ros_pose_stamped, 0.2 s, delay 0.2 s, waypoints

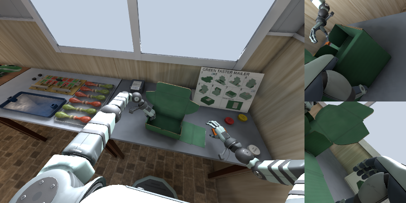R 508 -279 65, 56 36 -75, 62 41 66, 66, tips 13 0 104, 18 79 105, 4 78 105, -10 79 102. L 531 113 20, -2 -7 -100, 26 96 -7, 3, tips 12 -26 104, 17 -42 105, 3 -41 104, -11 -40 103. Base. Camera 130 15 696, 64 14 -76, 21 -98 0
right_pose: {position: {x: 0.5077, y: -0.2793, z: 0.0646}, orientation: {x: 0.443, y: 0.823, z: 0.310, w: 0.171}}
right_gripper: {position: 0.0662}
right_thumb: {thumb_x: 0.0127, thumb_y: -0.0002, thumb_z: 0.1043}
right_index: {index_x: 0.0176, index_y: 0.0788, index_z: 0.1051}
right_middle: {middle_x: 0.0038, middle_y: 0.0784, middle_z: 0.1047}
right_ring: {ring_x: -0.0104, ring_y: 0.0793, ring_z: 0.1019}
left_pose: {position: {x: 0.5315, y: 0.1132, z: 0.0196}, orientation: {x: -0.133, y: -0.990, z: 0.036, w: 0.003}}
left_gripper: {position: 0.0035}
left_thumb: {thumb_x: 0.0125, thumb_y: -0.0257, thumb_z: 0.1040}
left_index: {index_x: 0.0166, index_y: -0.0420, index_z: 0.1051}
left_middle: {middle_x: 0.0032, middle_y: -0.0415, middle_z: 0.1040}
left_ring: {ring_x: -0.0111, ring_y: -0.0396, ring_z: 0.1027}
base: {forward: 0.0000, left: 0.0000, turn_left: 0.000}

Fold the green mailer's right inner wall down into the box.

right_pose: {position: {x: 0.4907, y: -0.2729, z: 0.0529}, orientation: {x: 0.443, y: 0.823, z: 0.311, w: 0.171}}
right_gripper: {position: 0.0656}
right_thumb: {thumb_x: 0.0127, thumb_y: -0.0007, thumb_z: 0.1043}
right_index: {index_x: 0.0177, index_y: 0.0786, index_z: 0.1051}
right_middle: {middle_x: 0.0037, middle_y: 0.0784, middle_z: 0.1053}
right_ring: {ring_x: -0.0104, ring_y: 0.0792, ring_z: 0.1019}
left_pose: {position: {x: 0.5306, y: 0.1144, z: 0.0159}, orientation: {x: -0.129, y: -0.987, z: 0.097, w: 0.005}}
left_gripper: {position: 0.0000}
left_thumb: {thumb_x: 0.0147, thumb_y: -0.0526, thumb_z: 0.0923}
left_index: {index_x: 0.0164, index_y: -0.0257, index_z: 0.0971}
left_middle: {middle_x: 0.0039, middle_y: -0.0374, middle_z: 0.1020}
left_ring: {ring_x: -0.0095, ring_y: -0.0342, ring_z: 0.1001}
base: {forward: 0.0000, left: 0.0001, turn_left: 0.000}
